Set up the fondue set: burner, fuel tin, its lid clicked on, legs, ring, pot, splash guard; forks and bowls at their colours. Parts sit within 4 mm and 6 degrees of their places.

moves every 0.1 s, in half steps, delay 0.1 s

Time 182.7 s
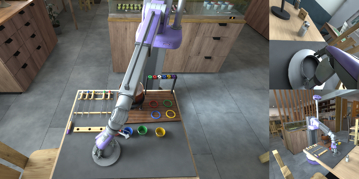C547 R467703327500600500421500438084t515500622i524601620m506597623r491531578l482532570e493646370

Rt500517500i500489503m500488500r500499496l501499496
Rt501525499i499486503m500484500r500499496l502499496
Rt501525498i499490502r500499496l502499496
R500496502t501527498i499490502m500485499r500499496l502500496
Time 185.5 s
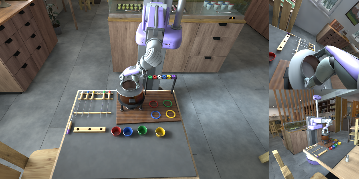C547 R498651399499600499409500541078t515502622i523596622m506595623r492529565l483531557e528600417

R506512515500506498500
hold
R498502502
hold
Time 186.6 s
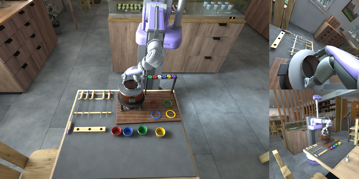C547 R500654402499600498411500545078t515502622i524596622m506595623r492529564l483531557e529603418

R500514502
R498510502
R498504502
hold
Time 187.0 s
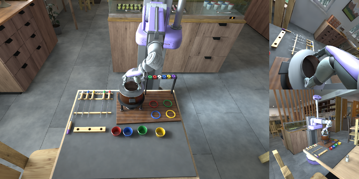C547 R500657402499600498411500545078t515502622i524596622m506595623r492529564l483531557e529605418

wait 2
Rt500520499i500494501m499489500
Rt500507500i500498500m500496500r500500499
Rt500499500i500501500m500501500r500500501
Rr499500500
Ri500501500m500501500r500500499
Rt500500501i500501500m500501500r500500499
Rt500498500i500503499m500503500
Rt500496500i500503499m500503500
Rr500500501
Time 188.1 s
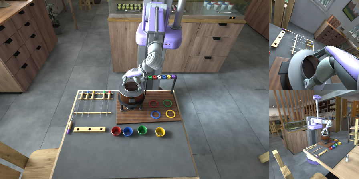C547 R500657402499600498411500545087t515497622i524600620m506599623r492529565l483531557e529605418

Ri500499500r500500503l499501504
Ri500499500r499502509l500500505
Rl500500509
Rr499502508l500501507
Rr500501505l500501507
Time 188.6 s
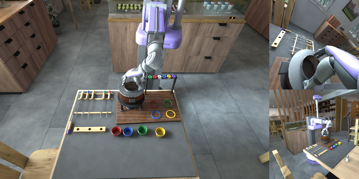C547 R500657402499600498411500545089t515496622i524599620m506599623r491530573l483531564e529605418

R498496502l500501502
R498490502r500500502l500501502
R500484502l500500502
R500480500l500500503
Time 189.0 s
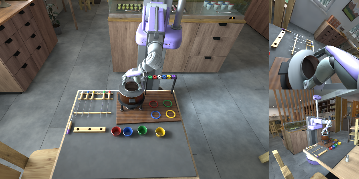C547 R500656402499600498411500545089t515496622i524599620m506599623r491531578l482533568e530604419

R498482500l500500501
R498488500l500500501
Rl500500501
hold
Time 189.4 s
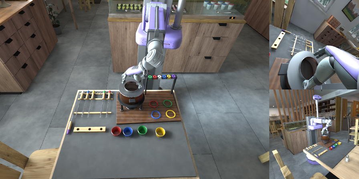C547 R500653402499600498411500545089t515496622i524599620m506599623r491531578l482532570e529602418

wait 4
R499492492t500502500i500491503m500498500
R501486480t500505500m500496500
R506484459500498500500t500506500m500496500
R514486441t500504500m500495500
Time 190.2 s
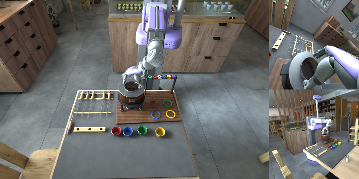C547 R500651399499600498411500545081t515499622i524591622m506597623r491531578l482532570e530600414

R525492423500498500500t500504500m500495500
R536502414500498500500t500504500m500495500
R545516410500496500500i500498500m500498500r500500499
R552526415t500515500i499492501m500493500r500499497l501500498
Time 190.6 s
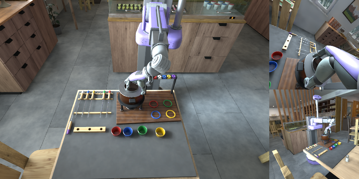C547 R506651382499600499410499543072t515504622i524590623m506591623r491531578l482532570e536601397

R557536421500496498500t500501500i500501500m500499500r500500499l500500501
R558544429m500501500
R560554439500496498500
R562560444
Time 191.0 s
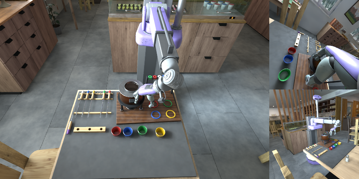C547 R519659366499600500409499541068t515507622i524589623m506590623r491531578l482532570e546609382

R560566453498496498500
R561572459498496498500
R556578467500496498500
R553580474
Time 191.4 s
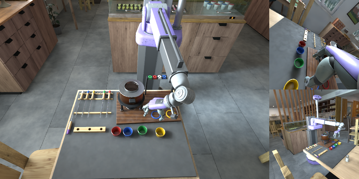C547 R532674356500600500408500539070t515505622i524590623m506591623r491531578l482532570e557622373

R544576483500498498500
R535566491
R521552495
R514536498
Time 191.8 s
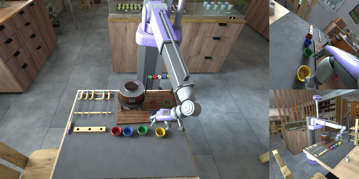C547 R540689353500600500407500538070t515505622i524590623m506591623r491531578l482532570e564634370

R506522501
R502508502
R500502502
hold
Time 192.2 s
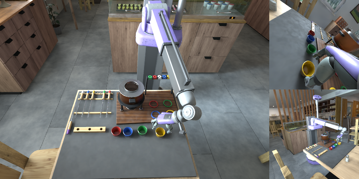C547 R542694352500600500407500538070t515505622i524590623m506591623r491531578l482532570e565637370

hold
hold
hold
R498510500500498500500
R496520501500498502500
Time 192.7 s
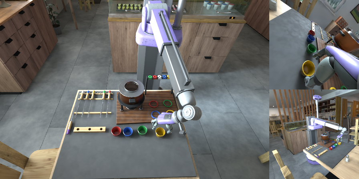C547 R542695352500600500407500537070t515505622i524590623m506591623r491531578l482532570e565638370

R496526501
R498526502
R498520502
R498514502
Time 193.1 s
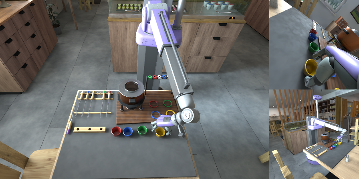C547 R542700352500600500407499537070t515505622i524590623m506591623r491531578l482532570e565643369

hold
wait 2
Rt500503500i500499500m500498500
Rt500506500i500496501m500495500
Ri500495500
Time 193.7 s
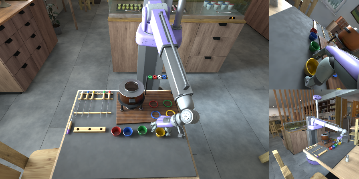C547 R542701352500600500407500537066t515508622i524589623m506589623r491531578l482532570e565644369

Ri500495500m500495500
Rm500495500
Ri500495500m500495500
Rt500501500i500494500m500495500
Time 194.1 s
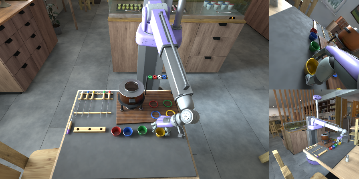C547 R542701352500600500407500537056t515511622i524583623m506582623r491531578l482532570e565644369

Rt500503500m500495500
Rt500504500i500495500m500494500
Rt500504500i500495500m500494500
Rt500501500i500495500m500497500
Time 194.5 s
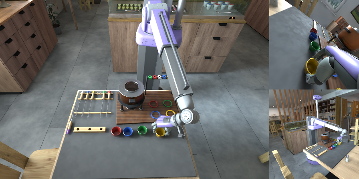C547 R542701352500600500407500537048t515514622i524576623m506577623r491531578l482532570e565644369

Ri500499500
Rt500508499i500498500m500496499r500500498l501500499
Rt501516497i499495499m500492498r500499496l501499497
Rt501520496i499491499m500490497l502499496
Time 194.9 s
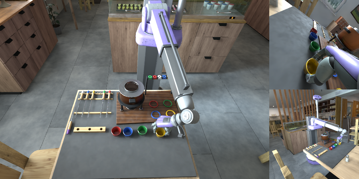C547 R542701352500600500407500537046t515515622i524576623m506576623r491531577l482532569e565644369

R498492502r500499496l502499496
R501484504t501520496i499490499m500488497r500499496l502500496
R512476514r500499496l501500496
R527472530500498500500r500499496l501499496
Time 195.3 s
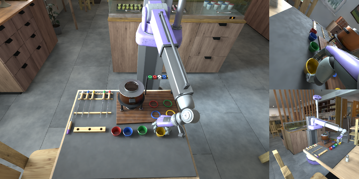C547 R543699353500600500407500537045t515515622i524575623m507575623r492530572l483531563e566642370

R541468557500494500500m499489497r500499496l501500496
R550468579500492500500r500499496
R556472593500492500500r500499496l500500498
R555478595500494500500r500499496l500500498
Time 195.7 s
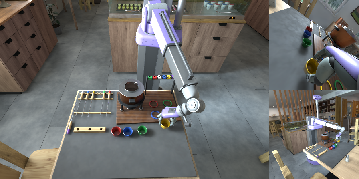C547 R553693368499600500405499532045t515515622i524574623m506575623r492528568l484530559e575637386

R547486584500494498500
R541494571
R532502554502496500500r500500497l500501499
R522506537
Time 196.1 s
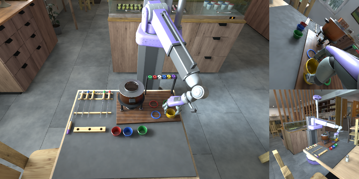C547 R561692382499600499404500529045t515515622i524574623m506575623r492528566l483530557e582635401

R511508523
R503506510
R501504504
hold
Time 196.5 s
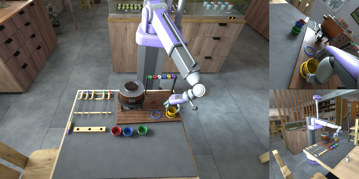C547 R563694385499600500404499529045t515515622i524574623m506575623r492528564l483531556e583636404

hold
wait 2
R496502501500498498500
R496506501
R496510501
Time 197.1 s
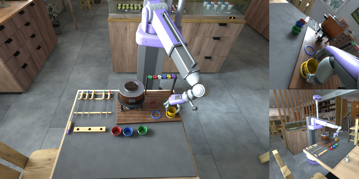C547 R563694385500600500404500528045t515515622i524574623m506575623r492528564l483531556e583637404

R498512500
R498510500
R498506502
R498502502
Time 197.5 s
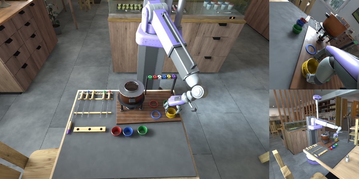C547 R563697385500600500404500528045t515515622i524574623m506575623r492528564l483531556e582639404

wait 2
Rt500510499i500495500m500495499
Rt500499500i500499500m500499500r500500499
Ri500501500m500501500r500500499
Rr499500500
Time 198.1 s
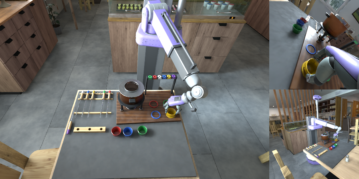C547 R563697385500600500404500528048t515513622i524576623m506576623r492528564l483531556e582639404

Rt500500499i500501500m500501500r500500501
Rt500499500i500501500m500501500r501500500
Rt500495500i500505500m500505500r500500501
Rt500492500i500510500m500510500r499501505l500500502
Rt500495500r499501506l500500505
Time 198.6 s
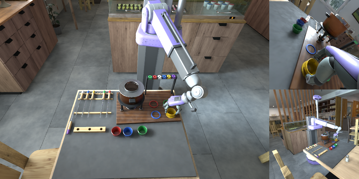C547 R563697385500600500404500528054t515510622i524579623m506580623r492528565l483531557e582639404

Rt500499500r499503509l499501509
Rt500502500r500502508
Rt500502500r500502506l499501507
Rl500501505
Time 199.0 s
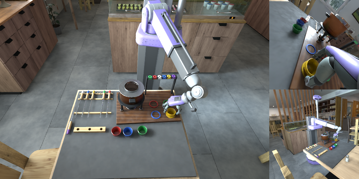C547 R563697385500600500404500528064t515508622i524586623m506587623r491530576l482532565e582639404

Rl500500504
Rl500500503
hold
hold
R500486502t500496500i500504500m500504500
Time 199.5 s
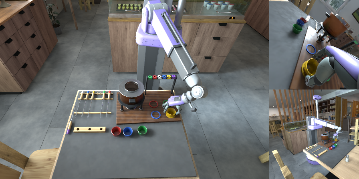C547 R563697385500600500404500528063t515508622i524586623m506587623r491531578l482532570e582639404

R498474500
R487462492498502500500t500497500
R471460482498506500500
R447468469500510500500
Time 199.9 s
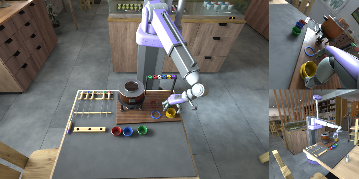C547 R560691383500600499404500530071t515505622i524590623m506591623r491531578l482532570e580634402

R425478457500512500500
R414488450500512500500
R412494450500514500500
R412500452500514500500
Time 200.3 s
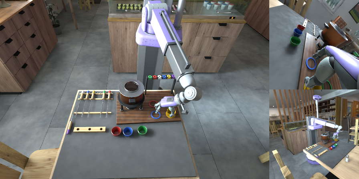C547 R544688373500600500408500538071t515505622i524590623m506591623r491531578l482532570e566631390

R412502452498514500500
R412506450498512500500
R416510452500512500500
R423514457500512502500
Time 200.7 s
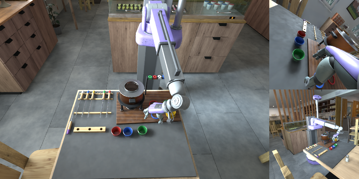C547 R526689363501600500412501547071t515505622i524590623m506591623r491531578l482532570e551633378

R436514465498510502500
R457514472498508500500
R471514480500506500500
R486512488
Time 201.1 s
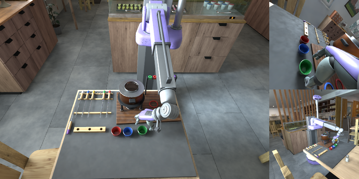C547 R517693356501600500415500552071t515505622i524590623m506591623r491531578l482532570e542636369

R493506495
R498502500
hold
hold
